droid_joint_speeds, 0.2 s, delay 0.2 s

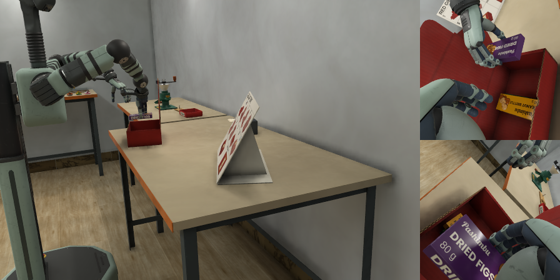R joints 118 12 58 96 24 -17 -70, 474 70 149, -2 -1 -100, 25 97 -1, 53, tips 13 6 104, 18 71 105, 3 71 105, -11 71 102. L joints 150 74 46 126 55 -18 -82, 411 253 209, 0 1 -100, -64 77 0, 75, tips 13 5 104, 18 -83 106, 4 -83 106, -11 -83 102. Torso joints 684. Base. Camera 65 -1747 470, 38 89 -25, 91 -40 -5

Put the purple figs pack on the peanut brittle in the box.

[-0.38, -0.68, -0.09, -0.97, -0.08, -0.20, 0.00, 0.53, 0.000, 0.000, 0.000, 0.000, 0.000, 0.000, 0.000, 0.000, 0.000, 0.000, 0.000, 0.000, 0.00, 0.00, 0.00, 0.01, 0.00, 0.00, 0.01, 0.07, 0.000, 0.000, 0.000, 0.000, 0.000, 0.000, 0.000, 0.000, 0.000, 0.000, 0.000, 0.000, 0.000, 0.000, 0.000, 0.00]
